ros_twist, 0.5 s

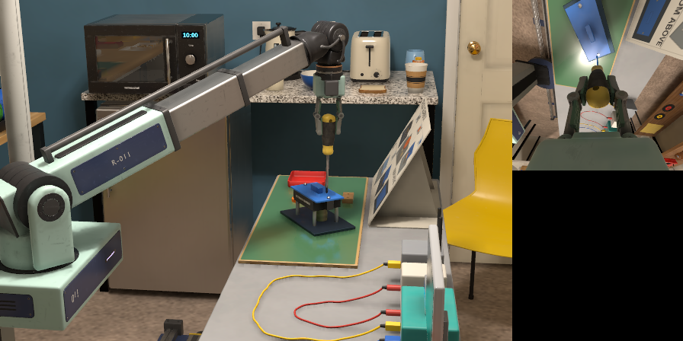R 575 577 277, -1 1 -100, 97 25 -1, 32. Base. Camera 763 -1479 779, -17 94 -28, 98 17 -2

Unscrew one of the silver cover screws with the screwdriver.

twist: {linear: {x: 0.001, y: 0.002, z: -0.011}, angular: {x: 0.01, y: -0.05, z: 0.18}}
gripper: {position: 0.000}
cmd_vel: {linear: {x: 0.000, y: 0.000}, angular: {z: 0.000}}
